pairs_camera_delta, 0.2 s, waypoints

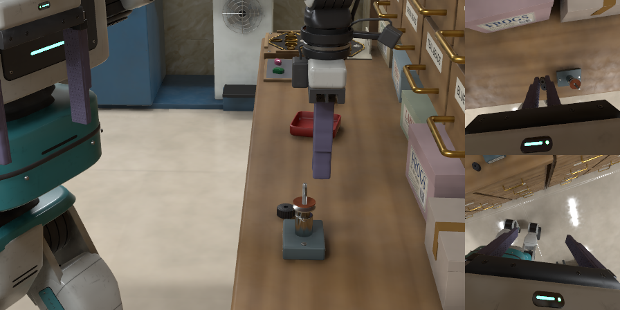R -223 -28 912, 1 92 40, -49 36 -79, 128. L 127 16 1109, 1 92 40, -6 40 -91, 16. Camera 1400, -1 -92 -40

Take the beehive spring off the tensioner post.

R: position x=+0 y=+0 z=+0 rotation rx=+0.0 ry=+0.0 rz=+0.0 | L: position x=+1 y=+39 z=+17 rotation rx=+0.1 ry=+0.0 rz=+0.0 grip=-16
